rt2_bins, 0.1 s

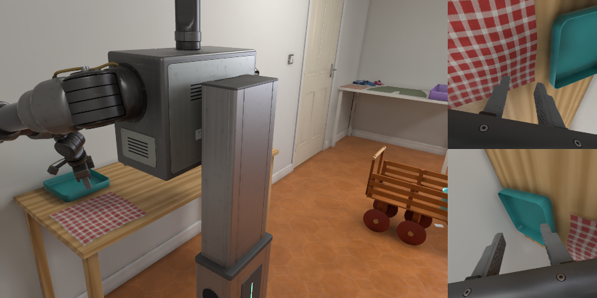R 592 -176 142, 74 34 -59, -65 11 -75, 51. L 536 38 125, 28 -35 -90, 85 -35 40, 36. Base. Camera -520 623 692, 55 -76 -36, -80 -60 3

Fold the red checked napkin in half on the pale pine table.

0 127 133 125 130 137 134 143 131 133 126 131 132 133 173 128 128 128
